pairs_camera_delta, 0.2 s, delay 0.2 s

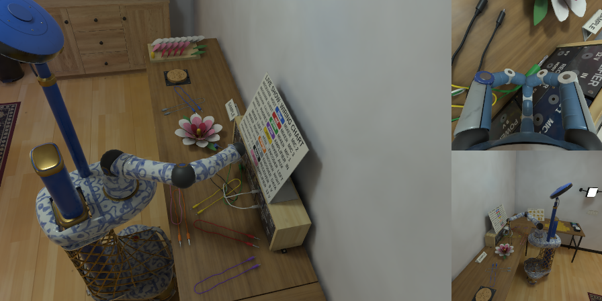R 21 33 1754, -13 14 98, 81 -56 18, 2, tips 0 -10 132, 6 3 128, -7 6 132. Base. Camera 1430, 5 -67 -74

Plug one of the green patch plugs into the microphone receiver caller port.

position x=-16 y=-50 z=-60 rotation rx=+1.4 ry=+2.2 rz=+2.5 grip=-2 thumb thumb_x=+0 thumb_y=+7 thumb_z=-4 index index_x=-4 index_y=-2 index_z=-2 middle middle_x=+10 middle_y=-7 middle_z=-7 | base forward=+0 left=+0 turn_left=+0.0
